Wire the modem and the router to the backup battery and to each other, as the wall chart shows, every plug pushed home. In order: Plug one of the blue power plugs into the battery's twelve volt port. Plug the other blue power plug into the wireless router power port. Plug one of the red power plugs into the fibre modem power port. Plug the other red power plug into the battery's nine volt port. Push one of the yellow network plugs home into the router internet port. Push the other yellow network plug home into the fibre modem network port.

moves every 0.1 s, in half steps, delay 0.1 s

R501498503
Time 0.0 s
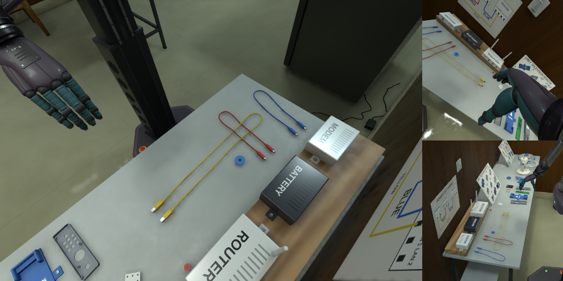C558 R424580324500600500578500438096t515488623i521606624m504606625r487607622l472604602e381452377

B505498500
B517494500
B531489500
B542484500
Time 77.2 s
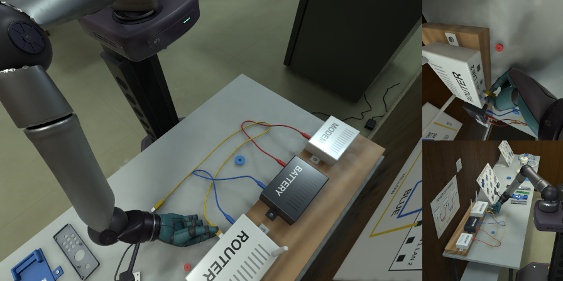C558 R491641271599497514505600491000t515536624i516557625m507545562r490543556l478542551e425542317

R510496498
hold
hold
hold
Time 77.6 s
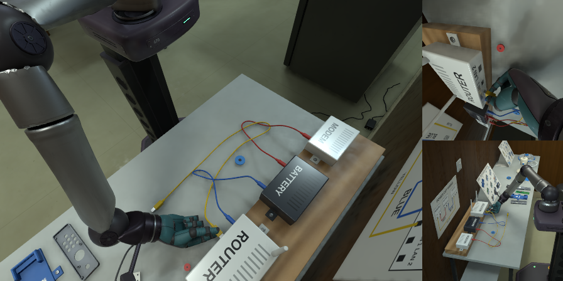C558 R491641271599497514504600491000t515536624i516557625m507545562r490543556l478542551e425542317

R503498504t504515495i503485494
R498500508500502500500t499500500i500499500
R491500518509506504500t500498500i500502500
R484498530518512509500t500496500i499504500
R478498532518510509500t500494499i499506499m500500502r500499502l500499501
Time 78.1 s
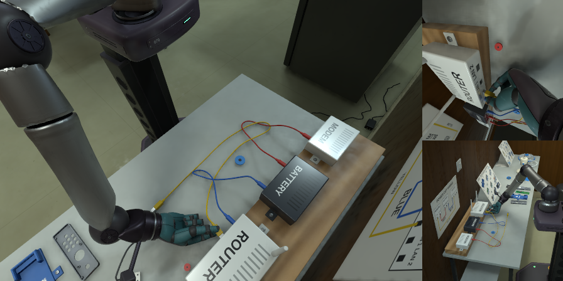C558 R491641272599498512503600494003t515534624i516559626m507545562r490543556l478542551e425541317

R479498525t500494500m500497504r500497503l501497503
R488500516t500497500i499503500m500500505r500498506l500499504
Rm500498505r500499504l500499503
R498498504m500500507l501499505
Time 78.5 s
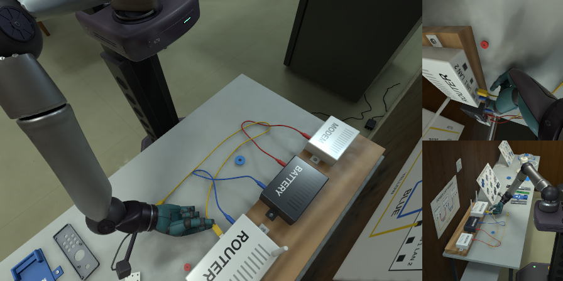C558 R488641276600500508500600500011t515528624i515565625m507544567r490540561l478540554e424537318

Rr500500502
Rl501500504
Rm499500502r500500502l500500502
R500498504t500504500i501495500m499500502r500500503
R501498507
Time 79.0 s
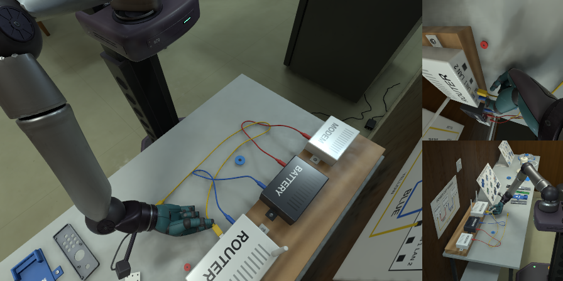C558 R488641276600500508500600500010t515528624i515565625m507543573r490540564l479539559e424537318

R503498508t500504500i501495500
Rt500504500i500495500
Ri500495500
Rt500504500i500495500
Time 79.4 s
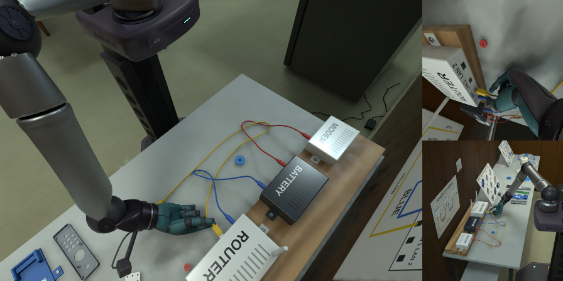C558 R488641277600500508500600500003t515533624i516559626m506543574r490540566l479539560e424537318

Rt500504500i501495500
Rt500504500i501495500
Rt500501499i500497499
Rt500508498i501491497m500500498r500500499l500500499
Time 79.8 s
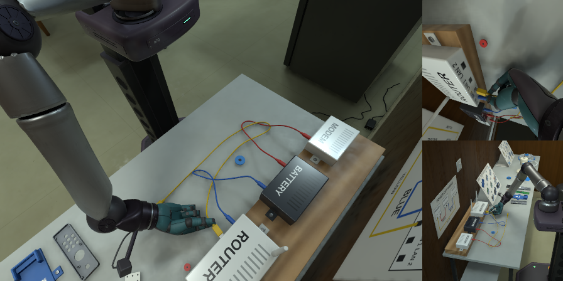C558 R488641277600500508500600500000t515536625i516555626m506543574r490540566l479539560e424537318

Rt501513496i502486495m501500497r500500497l501500497
R503496495t501516495i502486494m501500497
R503496488t502518494i503485494m500500497r500500497l501501497
R508494484t502519494i503485494m500500497r500500497l501500497
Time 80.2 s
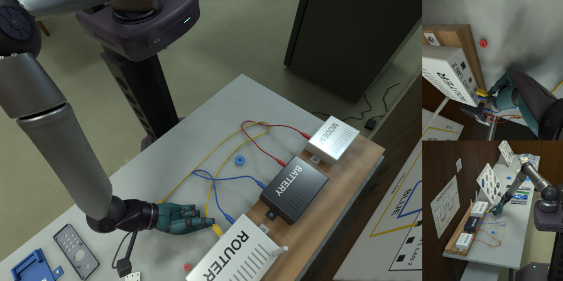C558 R488641277600500509500600500000t515536625i517551625m507543572r491540563l479539557e424537318

R512492484t502520494i503484494m500500497l500500498
R518490482m500500497r499500497l500500498
R519490483m500500497l500500498
R519490483m500500497r500501497l500501498
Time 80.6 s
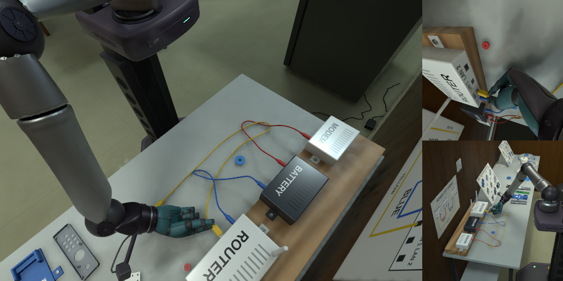C558 R488641275600500509500600501000t510536625i516552626m506543568r490540560l479539554e425538318

R518492484
Rm500501497r500501498l500501499
R519494487
R520494492
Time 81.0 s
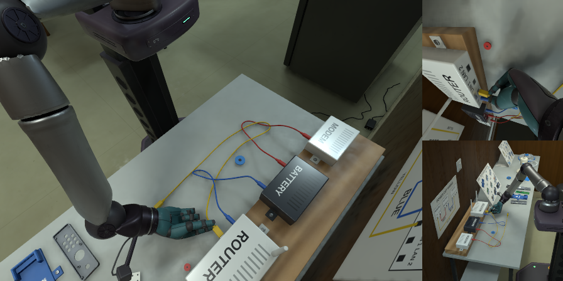C558 R489641274600501509499600501000t510538624i516553626m506544565r490541557l479540552e426538318

R518492495m500501499r500501499l500501499
R512494499
R504496500
R501498503r499502499
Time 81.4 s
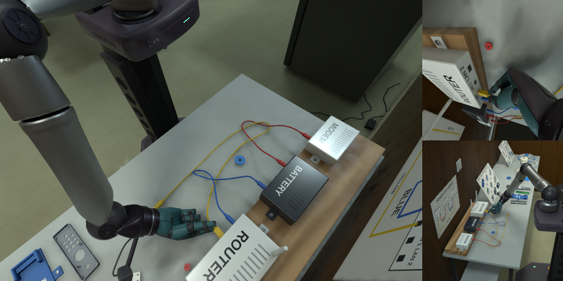C558 R489641274600501509499600501000t510538624i516553626m506545563r490542556l478541551e426538317

R499498506
R499498506
hold
hold
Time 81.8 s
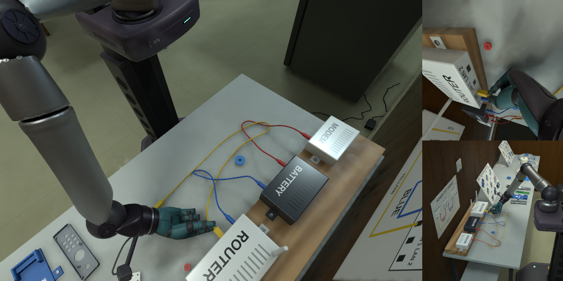C558 R489641274600500508500600500000t511538625i517553626m506545563r490543556l478542551e425538318

Rt505515495i502484494m500500501r500500501
Rt505505498i501496498m500499505r500498504l501498502
Rt504493500i499510500m500501507r500498507l500499505
Rt504489500i499514499m500499509r500498508l500499505
Rt503488500i499515499m500498505l500499503
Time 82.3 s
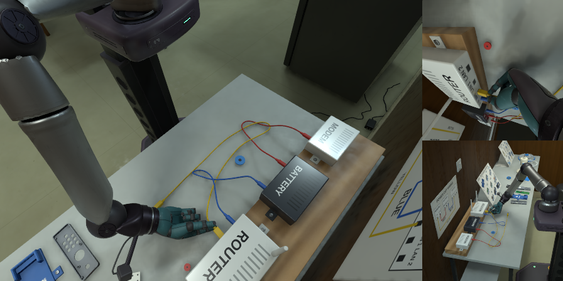C558 R489641274600500509500600500000t513536624i516555626m506545567r490541560l478540553e425538318

Rt500493500i499508500m500499504r500499503l500500502
Rt500498500i500502500r500500502
Ri500499500l501500502
R490498502t500501500
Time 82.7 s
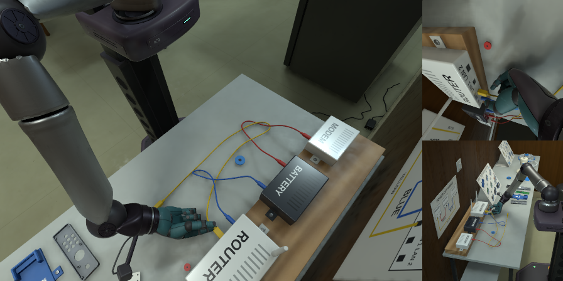C558 R489641274600500509500600500015t515526625i515568625m507544574r490540566l478540557e425538318

R475496501
R461490503499504502500l500500501
R456480508499512506500
R459470512500522513500
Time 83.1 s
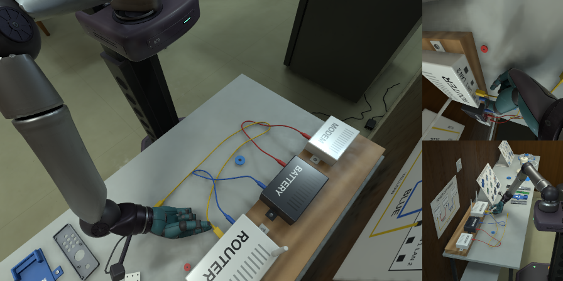C558 R485641274600500507500600500014t515526624i515568625m507544574r490540566l478539559e423537318

R468466516499530520500
R474468517501534525500
R478472518501538525500
R480474519503538526500
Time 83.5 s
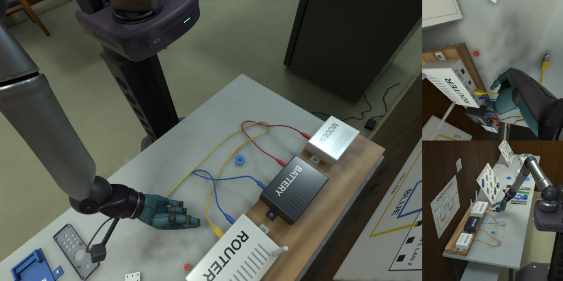C558 R479636276599512490488599502014t515526624i515568625m507544574r490540566l478540559e420525322

R481476522503538526500
R480478524505538527500
R480482524505538527500
R482486525507538528500
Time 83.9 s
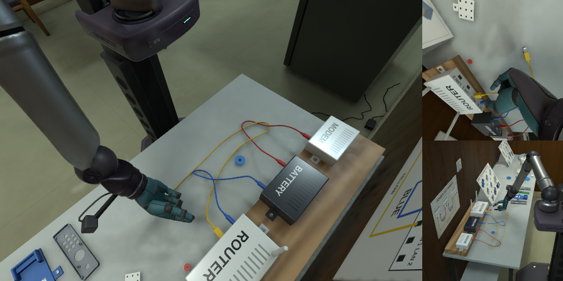C558 R475633278591528468474596508014t515526624i515568625m507544574r490540566l478540559e420512326

R484488525507536528500
R484490525508536526500
R484490525509536527500
R484492524509536527500
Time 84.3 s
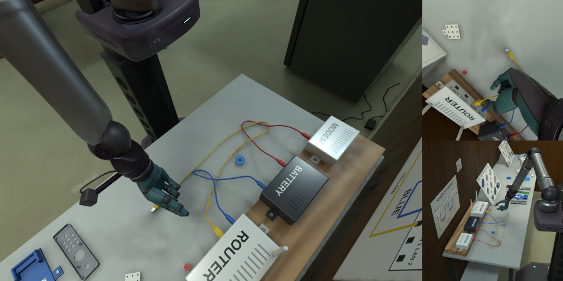C558 R472632281576543451462590520014t515526624i515568625m507544574r490540566l478540559e421505330

R489492523510534529500e551466509
R489494523510534529500e548474505
R487494523512534530500e549480503
R487498523514532531500
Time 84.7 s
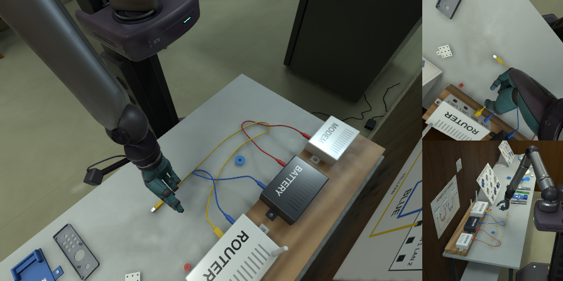C558 R468631284556558440452581534014t515526624i515568625m507544574r490540566l478540559e427499332

R487498523515530534500
R487500523515528534500
R490500522517526535500
R489504519516524536500
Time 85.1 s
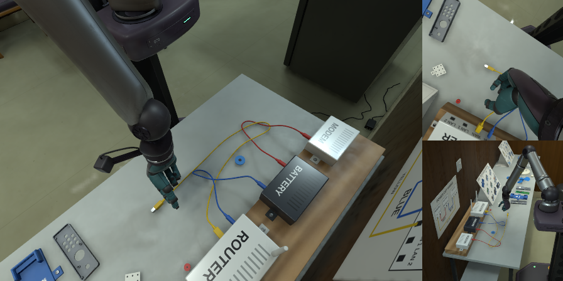C558 R465632288532572438445567550014t515526624i515568625m507544574r490540566l478540559e434498332

R487506518515522538500
R489508519514518540500
R489510519516516541500
R490512517515512543500
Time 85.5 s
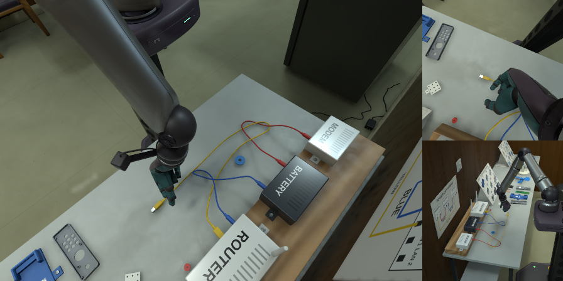C558 R462633291507582443439548563014t515526624i515568625m507544574r490540566l478540559e442501329

R490514515515508543500
R490518515512504544500
R491522514510502545500
R491526514507498545500
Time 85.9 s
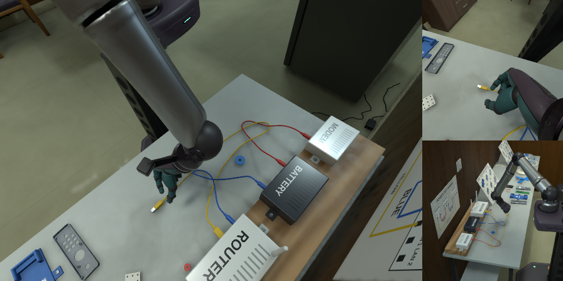C558 R459636294482585451432526569014t515526624i515568625m507544574r490540566l478540559e452509325

R491528514504496546500
R490530515503496541500
R487534518502496534500
R488528516500496522500
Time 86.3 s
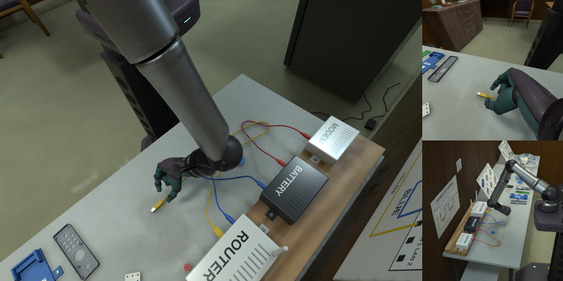C558 R457641296462580453427505568014t515526624i515568625m507544574r490540566l478540559e465521323

R490518511499498511500
hold
hold
hold
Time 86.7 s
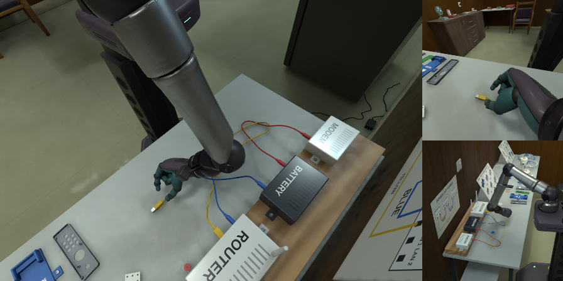C558 R456644298457577452426500567014t515526624i515568625m507544574r490540566l478540559e470527322

hold
hold
hold
R500500500
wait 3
R492512494
R485524486
R478536481
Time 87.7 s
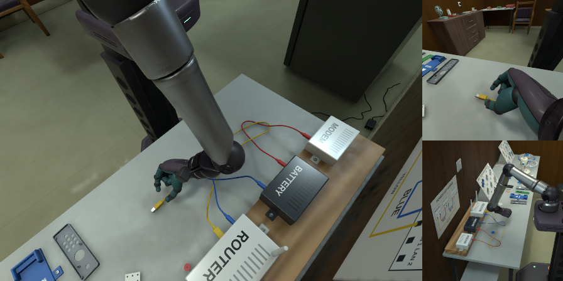C558 R455646297457577453426500567014t515526624i515568625m507544574r490540566l478540559e470527322

R478538481
R482534482
R485526486
hold
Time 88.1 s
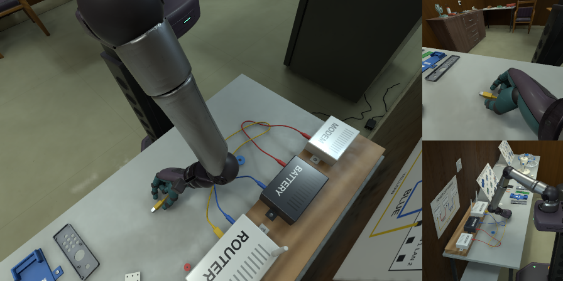C558 R452652294457577453426500567014t515526624i515568625m507544574r490540566l478540559e469533321

R495506497
hold
hold
Rt500505500i500496500
Rt499505500
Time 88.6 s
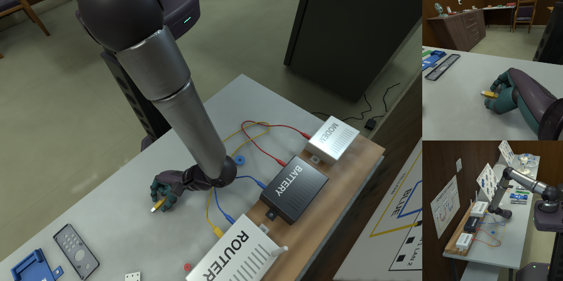C558 R451653293457577452426500567014t516527624i515567625m507544574r490540566l478540559e468535320

Rt499505500i500496500
Rt499505500i500496500
Rt499505500i500496500
Rt498506499i500496500
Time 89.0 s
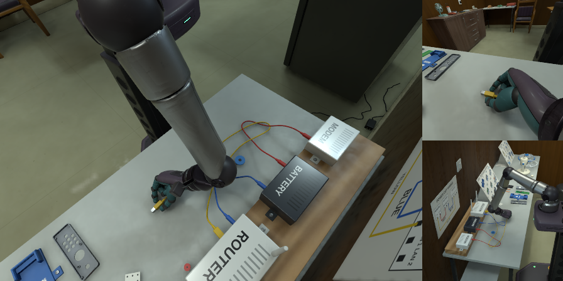C558 R451653293457577452426500567006t516532625i515562625m507544574r490540566l478540559e468535320

Rt498506499i500495500
Ri501495500
Rt500506498i501494498
Rt501517493i503484493m500500498r500500497l501500498
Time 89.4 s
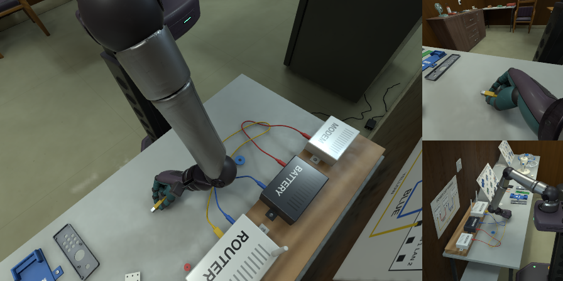C558 R451653293457577452426500567001t516535625i516559626m507544574r490540566l478540559e468535320

Rt502526488i504475488m500500497
Rt501518493i503483493m500500497r500500497l501500497
R499490502t500512496i501488495m500500497r500500497
R499476502m500500497r500500497l501500498
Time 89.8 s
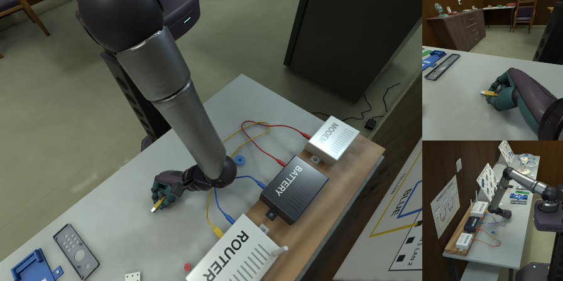C558 R451653293457577453426500567000t516537624i517558625m507544571r490540563l479540556e468535320

R500458500t501512496m500500497r500500497l500500498
R500442500m500500497r500500497l500500498
R497424501500496496500
R496406503500492491500m500500497r500501497l500501498
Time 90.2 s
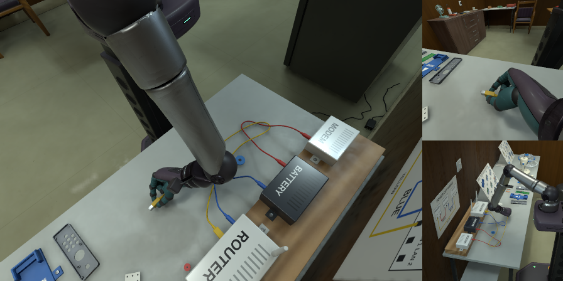C558 R451646293457577452426500567000t516537624i516558625m507544567r490540560l479540554e467530321

R495388502501488483500
R494376504500484476500t502512496m500500497l500501498
R495368506501482470500t502514495i502486495m500501498r500501499
R502366514502478468500t502512496i502488496m500501498r500501499l500501499
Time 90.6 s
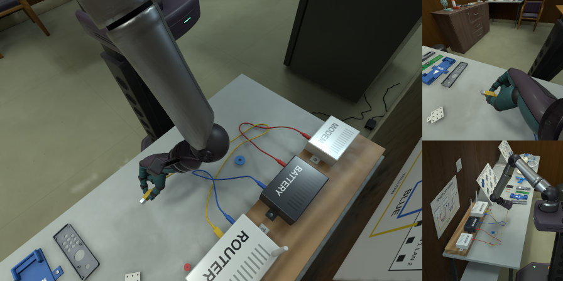C558 R451627293470581450421508561000t516537624i516558625m507544564r490541557l478541552e460510326

R520384532503476466500t502515494i503485494r500501499
R547416560502476463500t502518493i503481493r500501499
R568452581502476463500t502516494i503483493r499501499
R580480593503474461500t502518493i504481492
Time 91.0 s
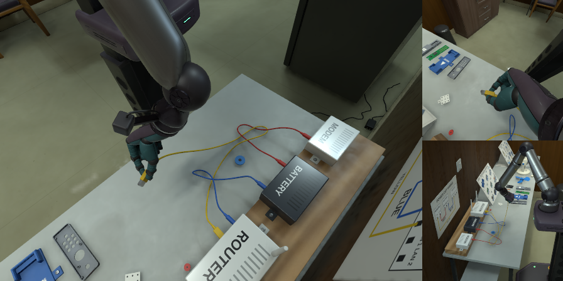C558 R457609299495585448417525550000t516537624i516558625m507545563r490542556l478542551e448487341

R582498597501474461500t502521492i504479491
R584506598501474461500t502524490i503476489e487468541
R582508597502474459500t503526488i502473486
R581508594504472460500t505527487i502472485
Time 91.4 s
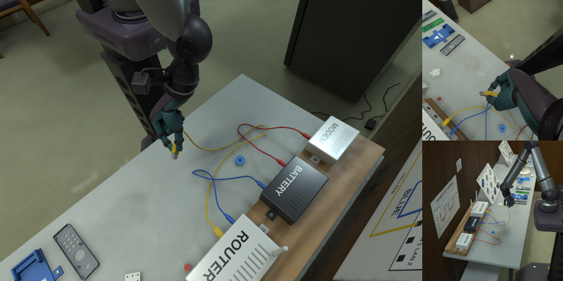C558 R473608315522584450418544537000t515538624i519558625m507545563r489543556l478542551e446478350

R580508593504472460500i504472486
R582510592504472460500
R585510587502474459500
R590512581502472459500
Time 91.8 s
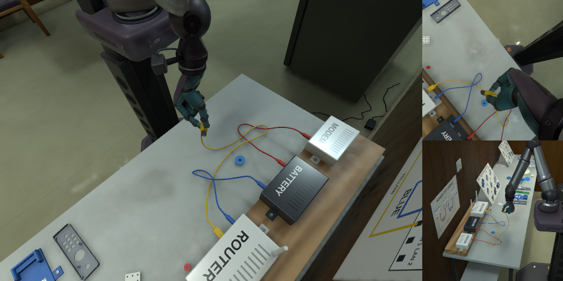C558 R488609331549575457426563525000t516538624i516558625m507545562r489543556l478542551e447475355

R597512571504472460500e539510488
R604516561504472460500e522534453
R609518550504472460500e498564415
R615518542504474460500e482592389
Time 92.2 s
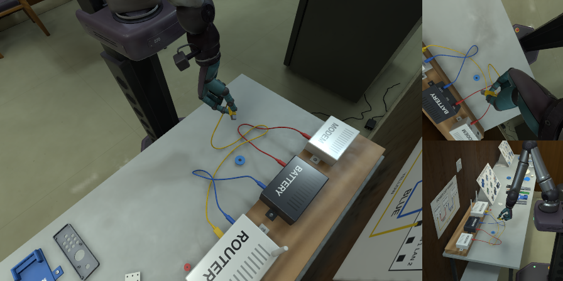C558 R506611344572562467439578515000t517538624i516558625m507545562r489543556l478542551e453476354

R621516533502474459500
R627514531502474459500
R628522530500474458500
R625534531502474459500
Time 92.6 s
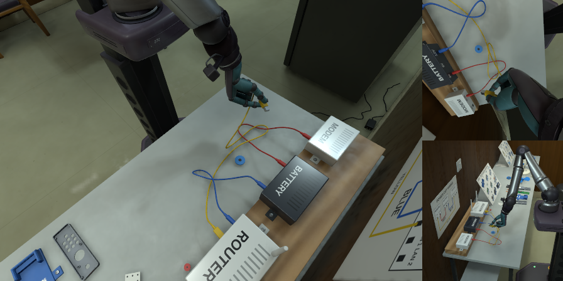C558 R528614351588543481457590508000t517538624i516558625m507545562r489543556l478542551e451493335

R615554528501476461500
R604574523501478461500
R593588520500478462500
R583596513500480467500
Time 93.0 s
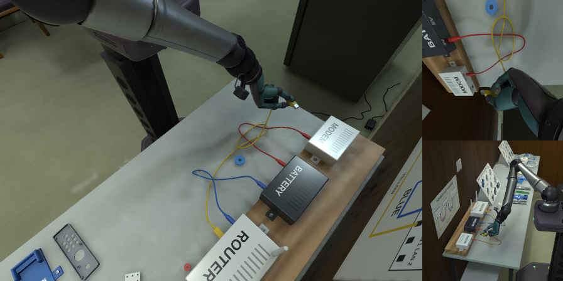C558 R549623356598522496479598505000t517538624i516558625m507545562r489543556l478542551e452523319

R572592503499482473500
R562580490500486478500
R551562478499490484500
R541542471
